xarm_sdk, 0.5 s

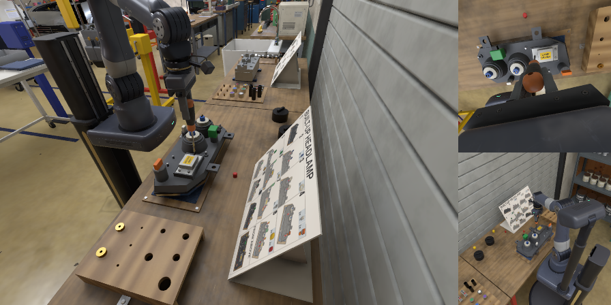R 391 -175 1118, 1 0 -100, 11 -99 0, 32. Base. Camera 649 -701 1417, -20 76 -63, 97 23 -3
arm.set_servo_cartesian([391.0, -175.5, 1117.8, -179.8, -0.5, 6.3])
arm.set_gripper_position(243)
base.move(0.0, 0.0, 0.0)

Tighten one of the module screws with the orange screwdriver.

arm.set_servo_cartesian([388.4, -179.4, 1115.6, -180.0, 0.1, -28.4])
arm.set_gripper_position(0)
base.move(0.1, 0.2, 0.0)
